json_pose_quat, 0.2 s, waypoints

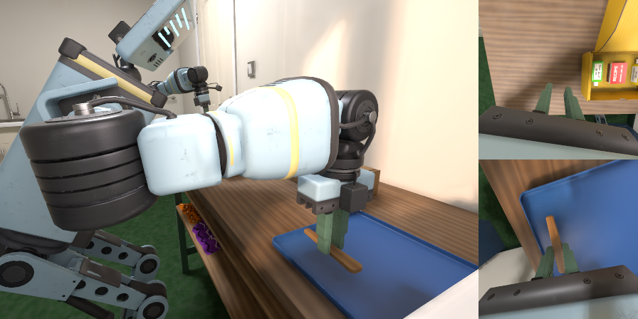R 392 -591 56, -1 0 -100, 100 -5 -1, 18. L 475 254 181, 18 0 -98, -24 -97 -4, 24. Base. Camera 111 -840 297, 41 87 -26, 90 -43 -3
{"right": {"position": [0.392, -0.591, 0.056], "rotation": [0.002, -0.724, -0.690, 0.004], "gripper": 0.018}, "left": {"position": [0.475, 0.254, 0.181], "rotation": [0.009, -0.988, 0.124, -0.090], "gripper": 0.024}, "base": [0.000, 0.000, 0.000]}

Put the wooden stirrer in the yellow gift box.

{"right": {"position": [0.394, -0.576, 0.057], "rotation": [0.002, -0.740, -0.672, 0.004], "gripper": 0.014}}
